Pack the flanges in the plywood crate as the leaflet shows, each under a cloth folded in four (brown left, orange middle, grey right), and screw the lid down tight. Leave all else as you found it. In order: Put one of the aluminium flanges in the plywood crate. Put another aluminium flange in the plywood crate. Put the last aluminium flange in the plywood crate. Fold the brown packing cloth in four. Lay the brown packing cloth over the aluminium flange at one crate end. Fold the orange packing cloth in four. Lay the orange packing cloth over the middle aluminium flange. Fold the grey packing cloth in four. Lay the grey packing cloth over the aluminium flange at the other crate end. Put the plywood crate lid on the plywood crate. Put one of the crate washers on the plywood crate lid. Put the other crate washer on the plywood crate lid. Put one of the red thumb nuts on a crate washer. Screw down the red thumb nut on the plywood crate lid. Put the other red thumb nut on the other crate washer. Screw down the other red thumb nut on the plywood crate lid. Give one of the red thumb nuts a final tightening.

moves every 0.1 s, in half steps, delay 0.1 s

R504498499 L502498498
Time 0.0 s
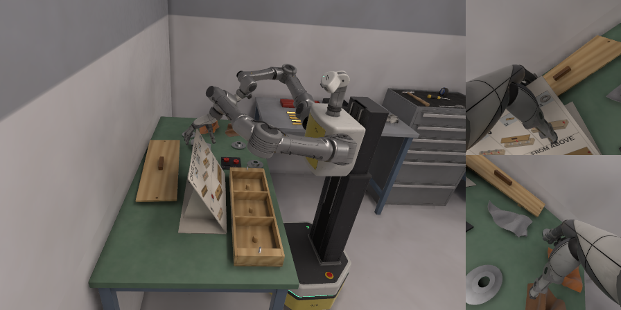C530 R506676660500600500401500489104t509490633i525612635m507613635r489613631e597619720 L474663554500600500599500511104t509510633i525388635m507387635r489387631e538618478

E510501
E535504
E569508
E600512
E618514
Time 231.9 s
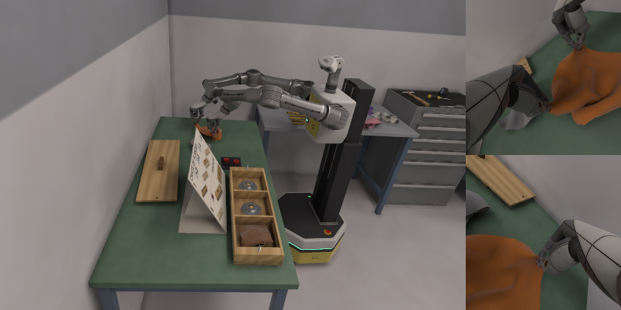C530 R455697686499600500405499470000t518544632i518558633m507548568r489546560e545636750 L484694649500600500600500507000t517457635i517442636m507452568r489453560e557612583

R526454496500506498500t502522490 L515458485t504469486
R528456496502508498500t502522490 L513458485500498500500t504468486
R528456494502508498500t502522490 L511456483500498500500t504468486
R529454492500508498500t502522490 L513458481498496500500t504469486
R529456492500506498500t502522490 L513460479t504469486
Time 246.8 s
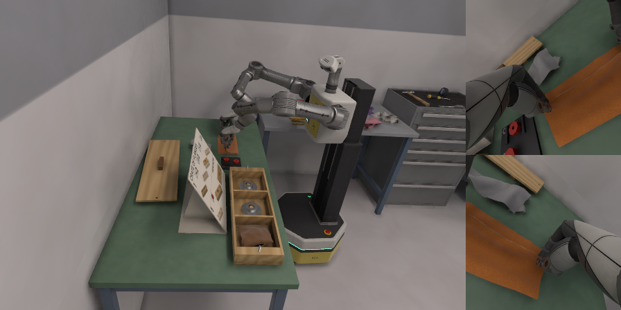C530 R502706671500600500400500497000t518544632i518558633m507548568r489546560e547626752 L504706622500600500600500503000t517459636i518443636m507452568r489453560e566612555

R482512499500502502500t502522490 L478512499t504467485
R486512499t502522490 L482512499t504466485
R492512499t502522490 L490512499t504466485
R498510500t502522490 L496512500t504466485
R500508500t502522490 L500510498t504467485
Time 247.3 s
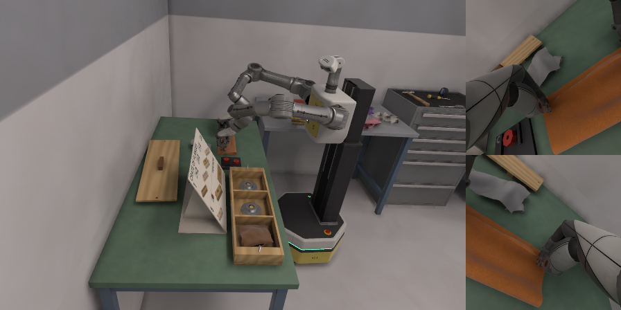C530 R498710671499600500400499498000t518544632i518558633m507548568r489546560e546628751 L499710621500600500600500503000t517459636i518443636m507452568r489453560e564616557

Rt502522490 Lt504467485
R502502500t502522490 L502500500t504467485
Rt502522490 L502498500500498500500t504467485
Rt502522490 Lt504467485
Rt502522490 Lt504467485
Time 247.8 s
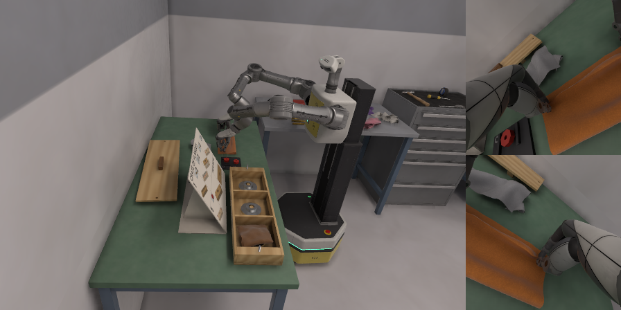C530 R498710671499600500400499498000t518544632i518558633m507548568r489546560e546629751 L499711621500600500600500504000t517459635i518443636m507452568r489453560e564616557

Rt502522490 Lt504467485
Rt502522490 Lt504467485
Rt502522490 Lt504467485
Rt502522490 Lt504467485
Rt502522490 Lt504467485
Rt502522490 Lt504467485
Rt502522490 Lt504467485
Rt502522490 Lt504467485
Rt502522490 Lt504467485
Rt502522490 Lt504467485
Rt502522490 Lt504467485
Rt502522490 Lt504467485
Rt502522490 Lt504466485
Rt502522490 Lt504466485
Rt502522490 Lt504467485
Rt502522490 Lt504467485
Rt502522490 Lt504467485
Rt502522490 Lt504467485
Rt502522490 Lt504467485
Rt502522490 Lt504466485
Rt502522490 Lt504466485
Rt502522490 Lt504467485
Rt502522490 Lt504467485
Rt502522490 Lt504467485
Rt502522490 Lt504467485
R502502500t502522490 L502500500t504467485
R502506500t502522490 L502502500t504467485
R502510500t502522490 L502504500t504467485
Rt502522490 Lt504467485
Rt502522490 Lt504467485
Rt502522490 L502500500t504467485
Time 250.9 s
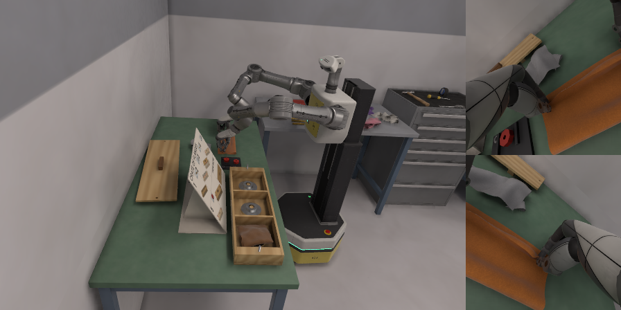C530 R498712671499600500400499498000t518544632i518558633m507548568r489546560e546629750 L499711621500600500600500504000t517459635i518443636m507452568r489453560e564616557

Rt502522490 Lt504467485
R502500500t502521490 Lt504467486i506531485
R500500500t501513494i502487494m500500502r500499502 L500500500t503477490i504521490m500500503r500502502
Rt499498500i500501500m500497505r500497506 L498500500t500496496i500500498m500502507r500501505
R498498500t498487502i498512502m500499510r500499508 L498500500t498510499i498486500m500501508r500504508
R496498500t497485502i497514502r500500507 L498500500t498512499i498484500r500503508
R496498500t498487502i498513502m500501506r500500506 L498498500t498513501i499485500m500500503r500501506
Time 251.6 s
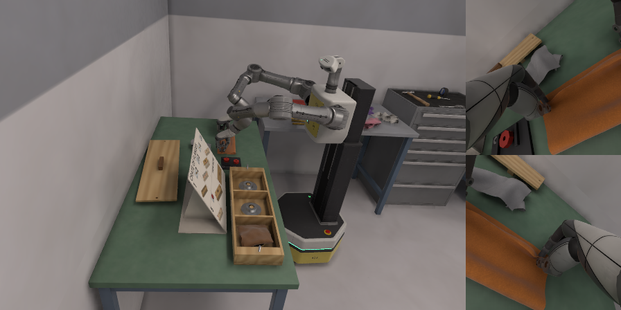C530 R498712671499600500400499498001t517538633i518565635m507546576r489544567e546630750 L499712621500600500600500504001t516462634i517437635m507453575r489456567e564617557

R498498500t499495500i499505500 L498498500t499505500i500495500m500500502
R498498500t500499500i500501500m500500502r500499502 L498498500m500500502
R498498500i500499500 L498498500m500500502r500500501
R498500500 L496498500m500500502
R498500500 L496500500m500500502
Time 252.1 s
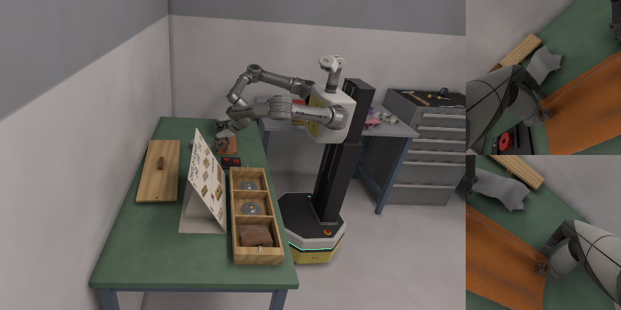C530 R496712671499600500400499498014t515529634i516572636m507547580r489544572e546630750 L497712621500600500600500504014t515471634i517428636m507453579r489456571e563617558

R498500500 L498500500
R498500500 L498500500
L500500500
hold
Rt500501500
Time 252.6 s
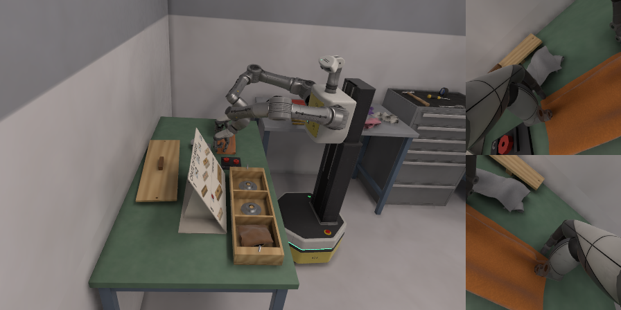C530 R495712671499600500400499498014t515529634i516572636m507547580r489544572e546630750 L496712621500600500600500504014t515471634i517428636m507453580r489456572e563618558

hold
L502498500
R500492500 L502492500
R502484500 L502484500
R502472500 L502474500
R502464500500500500500 L502466500
R502462500 L502462500
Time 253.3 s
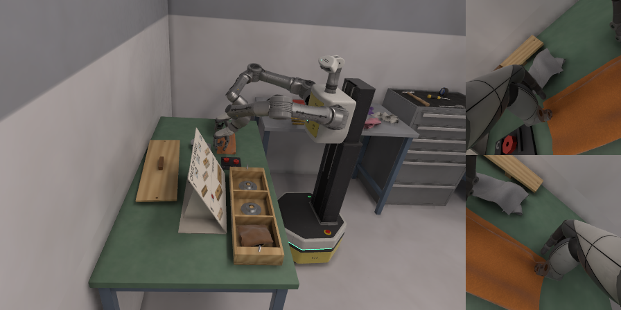C530 R495707671499600500400499498013t515530634i516572636m507547580r489544572e546627751 L496707621500600500600500504014t515471634i517428636m507453580r489456572e564615557

R502464500 L502464500
R502470500 L502472500
R502478498 L502478500
hold
R502496500
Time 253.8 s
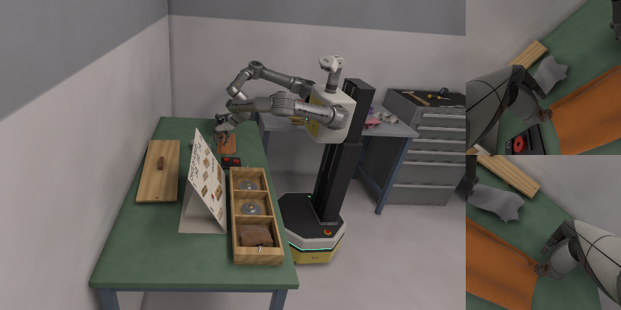C530 R495701671500600500400500498013t515530634i516572636m507547580r489544572e547624751 L496701621500600500600500504014t515471634i517428636m507453580r489456572e566612557

R502498500
L502498498
R502498500 Lt500502500i500498500
R502494504 L504496502500496500500t499505500i500495500
R499490510 L506496504500492500500t499506500i500494500
R499486516 L507496508500486500500
R499482520500498500500 L507494510500480500500
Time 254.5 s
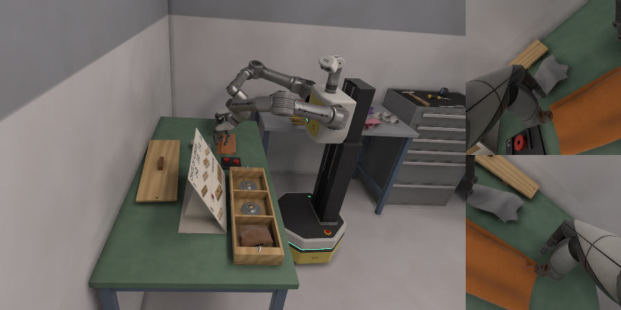C530 R495700672500600500400500498013t515530634i516572636m507547580r489544572e548623753 L497700622500600500600500508022t514476634i517423636m507453580r489456572e565611558

R496476524 L507492512500474500500
R494474528500496500500 L509492515500470500500
R494472530 L511492517500468500500
R496472530500496500500 L511492517498468500500
R496472530 L511492515498468500500
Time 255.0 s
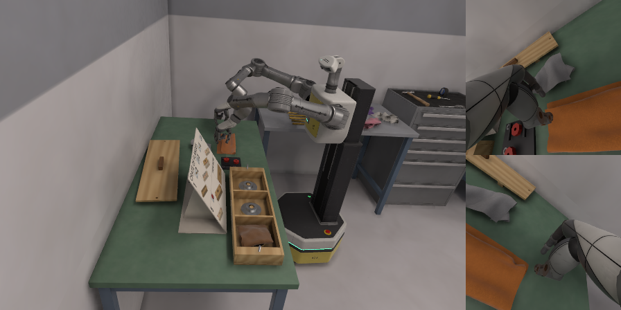C530 R493694679500600500400500495013t515530634i516572636m507547580r489544572e552620760 L499699625500600501594500534024t514477634i517421636m507453580r489456572e562609567

R496472530498498500500 L511490515500468500500
R494472530500496500500 L511490515500468500500
R494472530500496498500 L511492515500470500500
R496472530 L509492515500470500500
R496472530500498500500 L509492515498468500500
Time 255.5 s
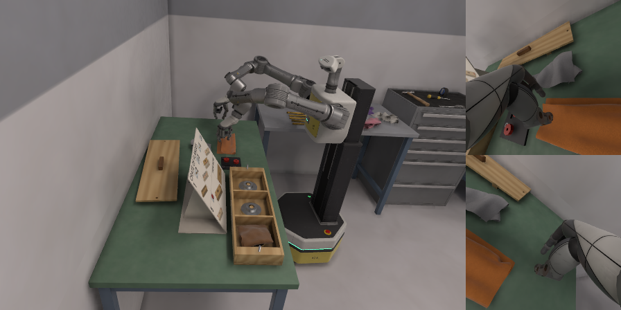C530 R492687688500600500400500492013t515530634i516572636m507547580r489544572e557618767 L501697630500600501580500560024t514477634i517421636m507453580r489456572e559609576

R494474530500496500500 L511492515498468500500
R494476532500496500500 L511494515500470500500
R492480534 L509498519500470500500e489508543
R492482532 L509502523500468500500
R492486536 L506504524500468500500
